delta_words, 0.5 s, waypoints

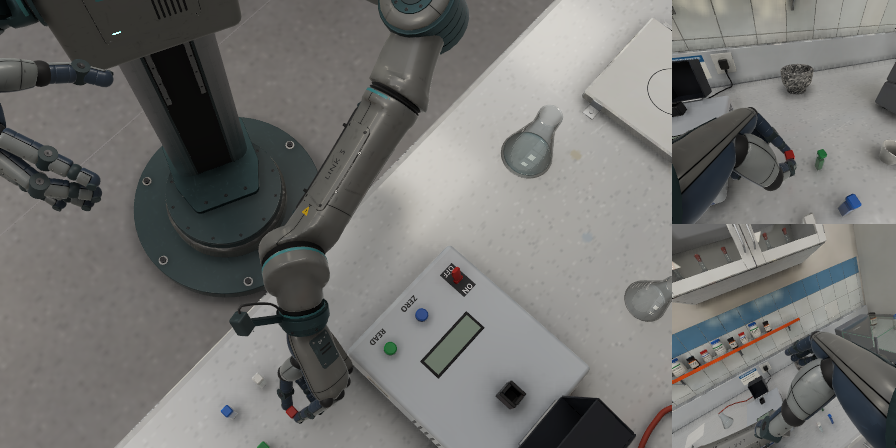R -214 542 276, 90 43 1, 8 -14 -99, 93, tips 15 -10 122, 21 103 119, 4 105 123, -13 105 119, -28 101 98. L -56 948 68, -38 82 -42, -74 0 68, 0, tips 15 -36 121, 17 -59 122, 7 -31 72, -8 -28 66, -17 -30 58. Camera 1028, 0 94 33, 100 0 0

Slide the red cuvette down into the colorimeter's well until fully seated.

R right 0 L right 58 up 91 away 5 tipaway 0t502487496i502512497m500499497r500499497l500499500
